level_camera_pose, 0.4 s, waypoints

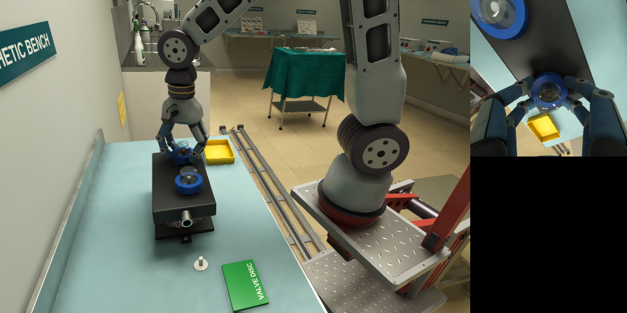R -112 339 583, -1 100 1, -98 -1 20, 43, tips 20 -28 146, 18 31 146, -18 27 146, -18 -25 145. Base. Camera 490, 3 51 86, 100 -6 0
R472585396499600501402499520043t500500500i500500500m500500500r500500500 B500500500

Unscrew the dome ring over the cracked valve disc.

R472584395500600500422500437028t499535484i500451475m500454475r500543475
